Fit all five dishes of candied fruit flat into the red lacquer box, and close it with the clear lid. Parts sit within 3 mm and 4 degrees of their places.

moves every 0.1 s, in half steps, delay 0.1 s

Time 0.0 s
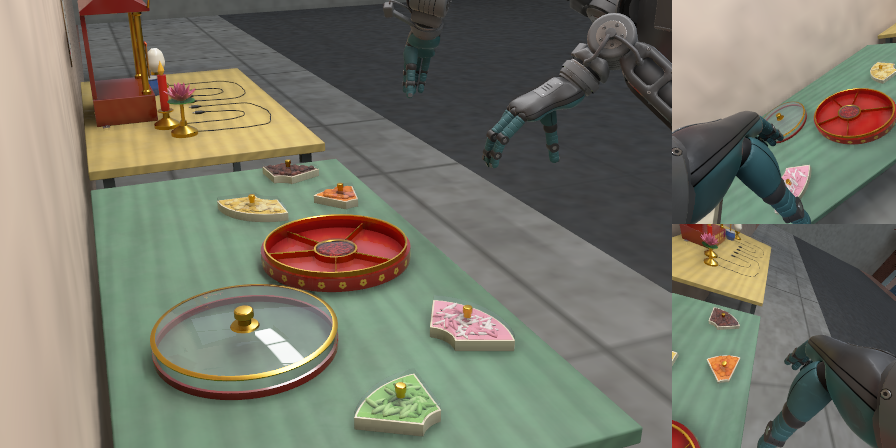C523 R535589649485598488507513599096t515488623i521606624m504606625r487607622e585514703 L573595544489599508598509520096t515512623i521394624m504394625r487393622e660597493

hold
B504500500
B514500500
B527500500
B539500499
B549500499
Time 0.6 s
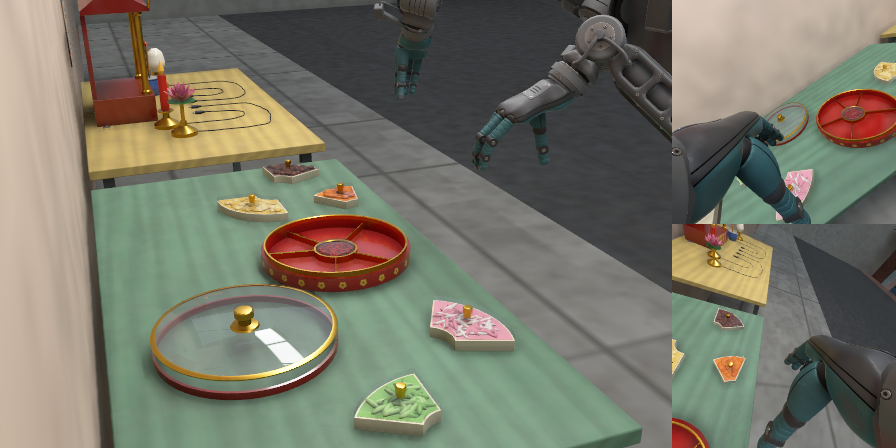C523 R526589646485598488507513599096t515488623i521606624m504606625r487607622e575514699 L563595541489599508598509520096t515512623i521394624m504394625r487393622e650598489

B557500499
B561500499
B562500499
B559500500
B554500500
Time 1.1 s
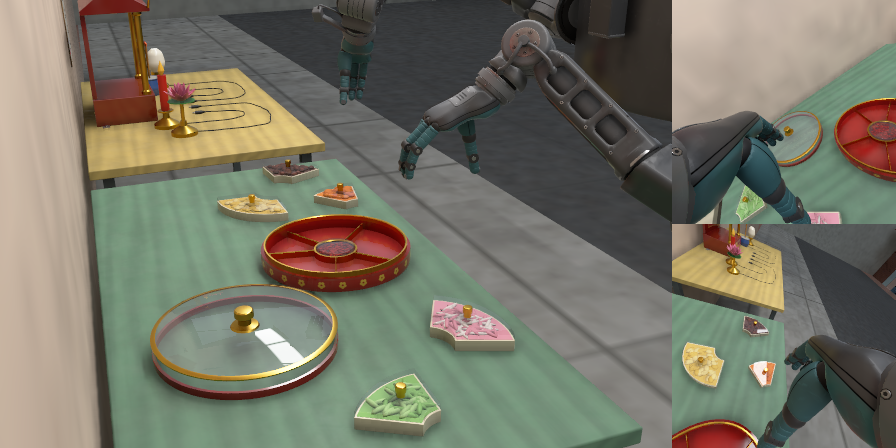C523 R494588636485598488508513599096t515488623i521606624m504606625r487607622e545514689 L532595531489599508598509520096t515512623i521394624m504394625r487393622e619597479

B546501499
B535501499
B522500500
B509499500
hold
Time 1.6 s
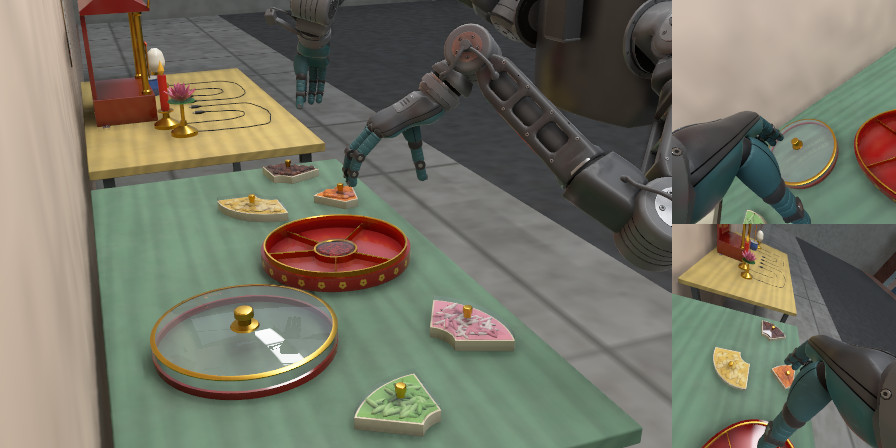C523 R478588630485598488508513599096t515488623i521606624m504606625r487607622e529514684 L516595526489599508598509519096t515512623i521394624m504394625r487393622e602597474

hold
hold
hold
hold
hold
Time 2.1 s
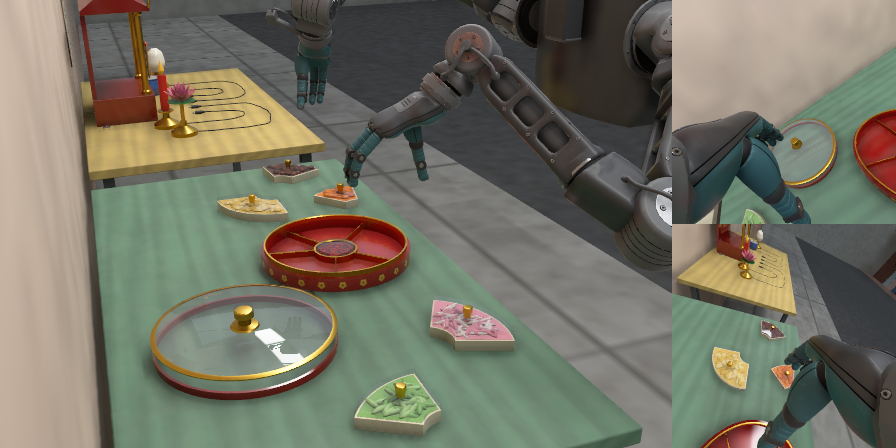C523 R479589631485598488508513599096t515488623i521606624m504606625r487607622e529514684 L516595526489599508598509519096t515512623i521394624m504394625r487393622e603597474

hold
hold
Li498500500m500512501r500507501
Li496500500m500543488r500533498
Li495500500m501558464r502561474
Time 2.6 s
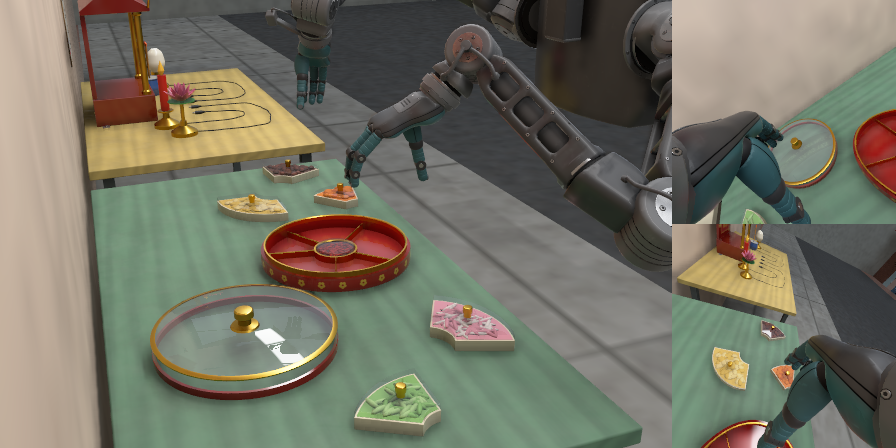C523 R479589631485598488508513599096t515488623i521606624m504606625r487607622e529514684 L516595526490599508598509519093t515512623i519395624m504413624r487406623e603597474

Lm502542455r502553453
Li498500500m502518467r504527452
Lr501506475
Lm500502493
Lm500500496r500500495
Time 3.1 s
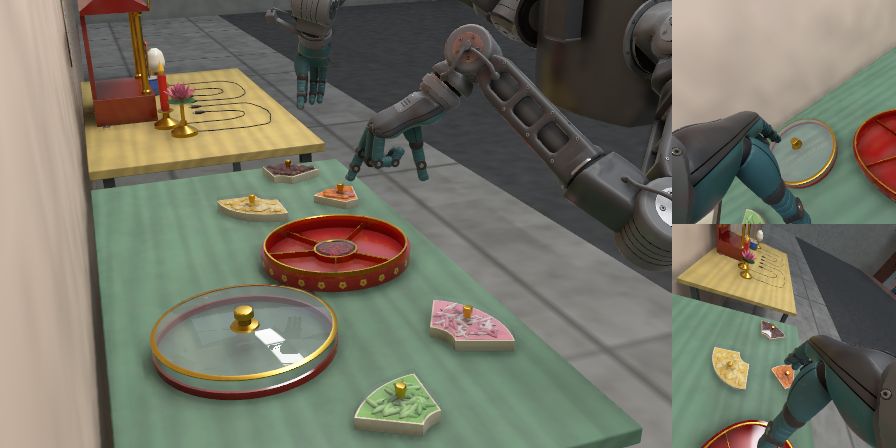C523 R479589631485598488508513599096t515488623i521606624m504606625r487607622e529514684 L516595526490599508598509520072t515512623i515395624m506457577r490460570e603597474

Rm500499500
Ri498500500m500488501r500494501
Ri496500500m500457488r500467498
Ri495500500m502443464r502439474
Rm502458455r502446453
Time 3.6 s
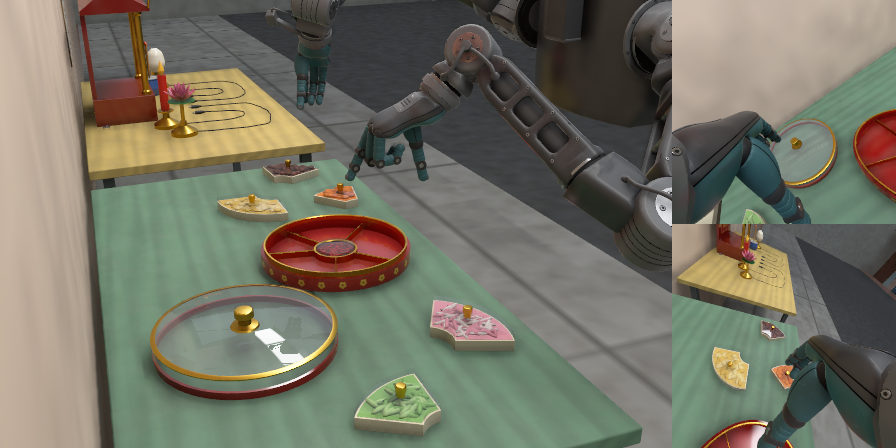C523 R479589631485598488508513599080t515488623i517606624m504561611r486567616e529514684 L516595526490599508598509519072t515512623i515394624m506456575r490460566e603597474

Ri498500500m502482467r504473451
Rr501494475
Rm500498493r500499492
Rm500500496r500500496
R502504503501498502500t500510501i500490501
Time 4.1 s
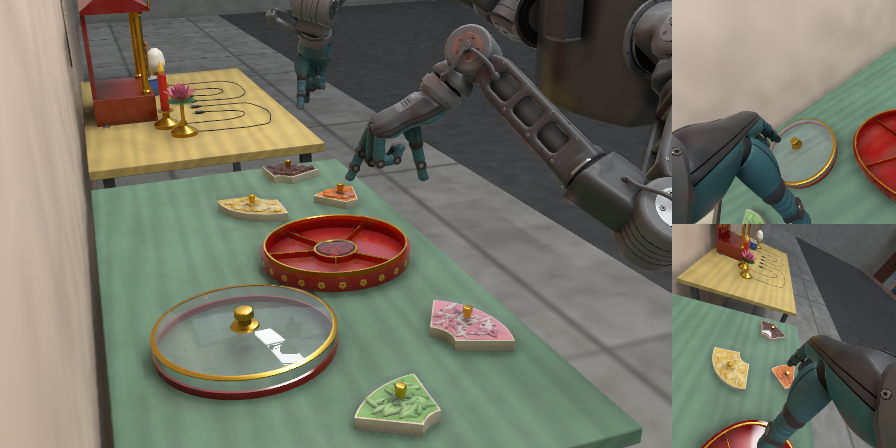C523 R479589631485598488508513599072t515488623i515606624m506543575r490540569e529514684 L516595526490599508598509519072t515512623i515394624m506456575r490460566e603597474

R505510511503496508500t500512501i500489501
R512522523506494513500t500514501i500486501r500500499
R519536538509488518500t500512500i500487500e507536545
R525550550513484520500t500513500i500487500e508560561
R529560560516480518500t500512500i500488500e511576566
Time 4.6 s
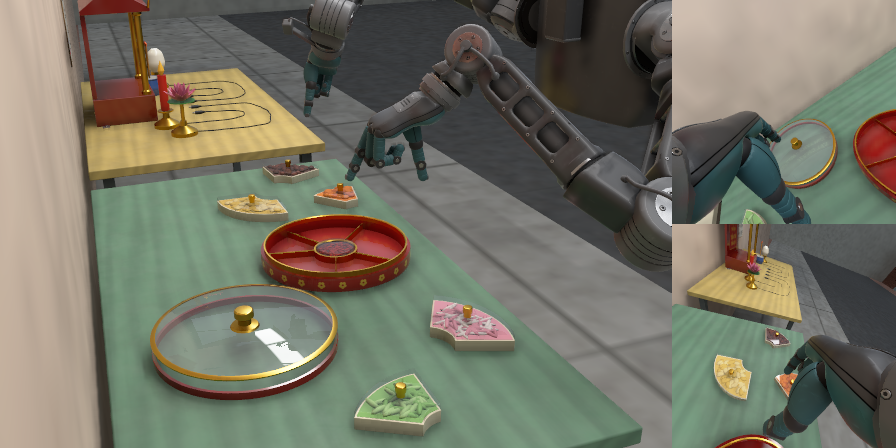C523 R483596639474596493498506600041t515508624i515584625m506544575r490540566e531521694 L516595526490599508598509519072t515512623i515394624m506456575r490460566e603598474

R531564563519478514500t500511500i500488500e519582571
R531566568517478508500t500510500i500495500e531584571
R530566569515478505500t500507500i500495500e542582566
R528568570514476500500t500504499i500492499m500500499r500500499e554578565
R529576567511476498500t500501500i500497500r501500500e565576565
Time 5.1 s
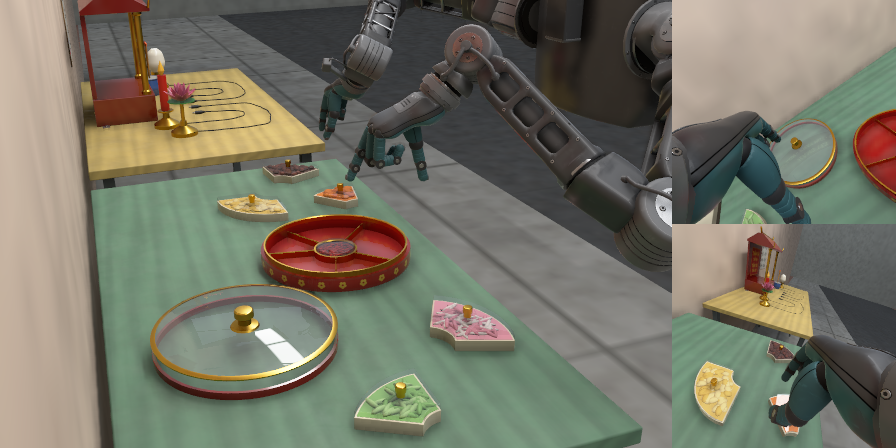C523 R491615658468595502476490597021t515522624i516571625m506543574r490540566e541544712 L516595526490599508598509519072t515512623i515394624m506456575r490460566e603598474

R529588567503476498500t501509498i501491498m500500499r500500499e581566564 Le498504501
R526592567499476498500t500500501i500502500m500500501r500500501e588546556
R522588557493478500500i499503501m500500501e577524543
R515574542489484502500t499496501
R511552529491490501500
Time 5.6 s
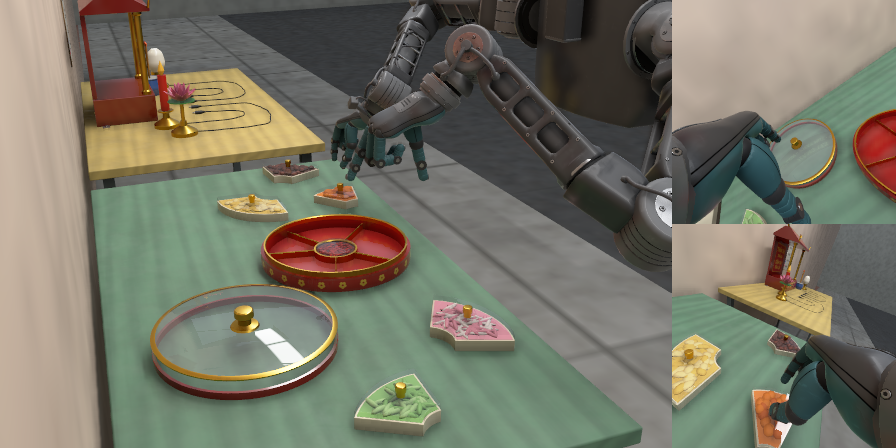C523 R497638674469595494457492590020t515523625i515571626m506543574r490540567e561555725 L516595526490599508598509519072t515512623i515394624m506456575r490460566e603598474

R505532516493494500500r500500499
R502514506
hold
hold
R496512500t500506500i500494500
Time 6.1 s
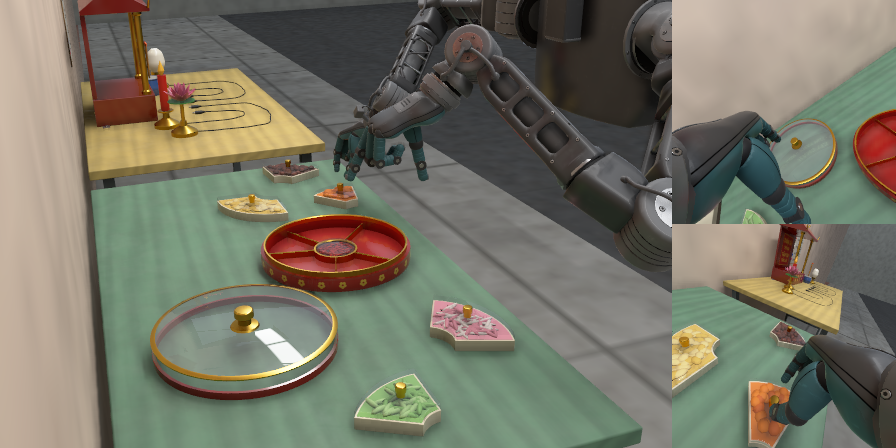C523 R498642676470595490455495589020t515522625i515572626m506543574r490540566e564555727 L516595526490599508598509519072t515512623i515394624m506456575r490460566e603598474

R492526503i500493500
R494534502t500506500i500493500
R498534501t500505500i500493500
R500526500t500505500i501493500
R500516500t500505500i501493500e497506495
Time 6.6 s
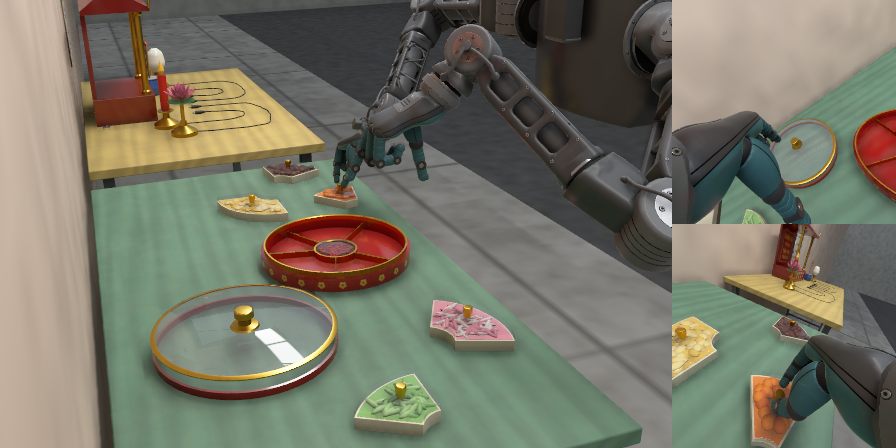C523 R497650676470595490455495589006t515531625i516561626m506543574r490540566e559556724 L516595526490599508598509520072t515512623i515394624m506456575r490460566e603598474

R500508500t500505500i501493500e500506500
Rt500504499i500495498
Rt501509497i502490496m500500498r500500498
Rt501515495i502485494m500500497r500500497
Rt501511496i502489496m500500497r500500497
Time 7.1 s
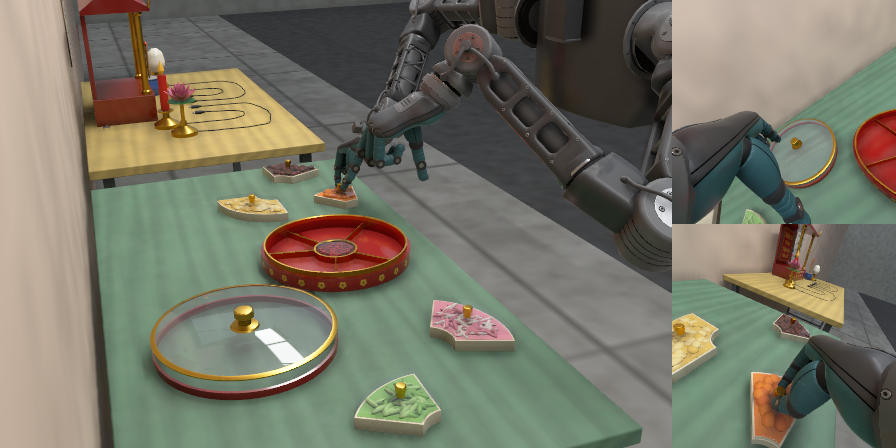C523 R497651676470595490455495589003t515533625i516558626m506544573r490540564e559557724 L516595526490599508598509519072t515512623i515394624m506456575r490460566e603598474

Rt500506498i501493498m500500497r500500497
Rm500500497r500500497
Rm500500497r500500497
R499496498t501507498m500500497r500501498
R494484487500496500500
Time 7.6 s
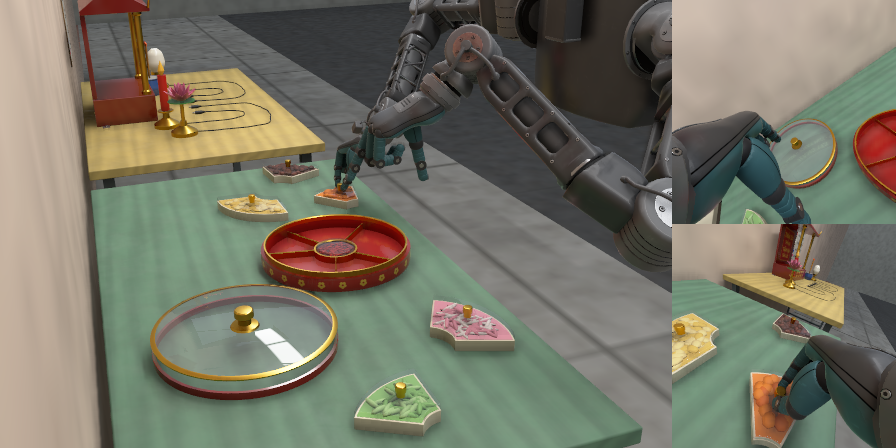C523 R497651676470595490455495589004t515532624i516558626m506544568r490540559e559557724 L516595526490599508598509519072t515512623i515394624m506456575r490460566e603598474

R490468473500492500500m500500497r500501499
R481450448500486500500
R472440423500478500500
R464444402498472501500t501508498i501491497r500501499
R462458392498470501500t501510497i501490496m500501498r500501498
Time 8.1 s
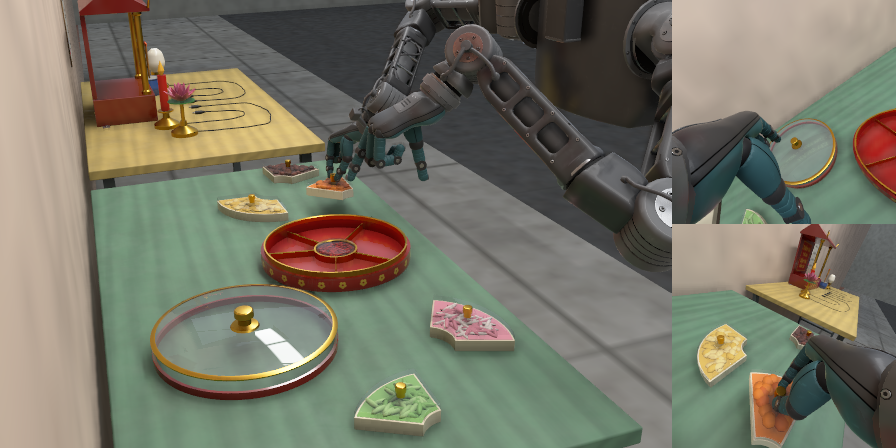C523 R491638659472595485441495580004t515532624i516558626m506544565r490542558e553556721 L516595526490599508598509520072t515512623i515394624m506456575r490460566e603598474

R458478387500468500500t501511497i502489496
R458494387500468500500t501513496i502488495
R460500385500468500500t502514496i503487495m500500499r500501499
R460500385500468500500t502515495i502486495e433500432
R459500388498468501500e438498426
